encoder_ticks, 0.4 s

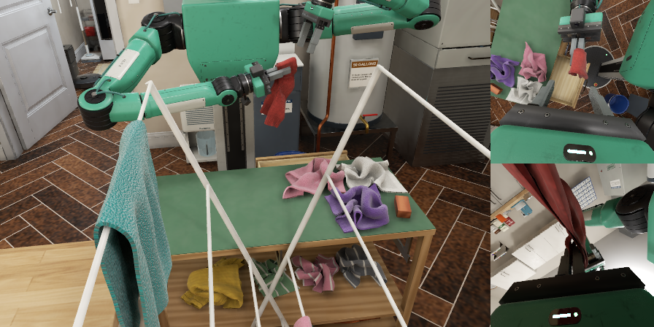R joints 71 27 -95 130 -91 -12 -2, 311 153 1129, -17 96 21, -91 -23 33, 4. L joints 107 71 -64 142 -52 89 -1, 304 216 1197, 5 -34 -94, -99 -16 0, 70. Torso joints 650. Base. Camera 1498 -81 1531, -85 7 -53, 10 99 -4
2853,2351,967,3530,1015,1911,2027,4,3262,2852,1315,3669,1457,3062,2032,70,650,0,0,2048

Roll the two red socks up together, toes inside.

2853,2351,967,3530,1016,1910,2028,0,3262,2852,1315,3669,1457,3062,2032,70,650,0,0,2048
